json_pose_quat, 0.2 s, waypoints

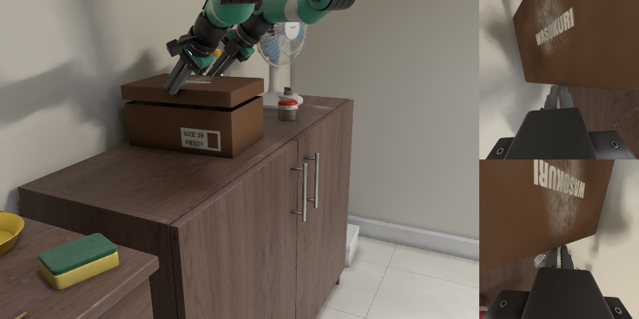R 415 -327 162, 70 3 -71, 71 5 70, 6. L 392 -111 170, 69 -14 -71, -72 0 -70, 7. Base. Camera -295 763 371, 47 -82 -33, -87 -49 -3
{"right": {"position": [0.415, -0.327, 0.162], "rotation": [0.265, 0.633, 0.675, 0.272], "gripper": 0.006}, "left": {"position": [0.392, -0.111, 0.170], "rotation": [0.220, -0.635, 0.672, -0.312], "gripper": 0.007}, "base": [0.000, 0.000, 0.000]}

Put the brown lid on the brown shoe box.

{"right": {"position": [0.413, -0.319, 0.153], "rotation": [0.259, 0.630, 0.679, 0.274], "gripper": 0.008}, "left": {"position": [0.393, -0.117, 0.166], "rotation": [0.214, -0.632, 0.671, -0.324], "gripper": 0.008}}
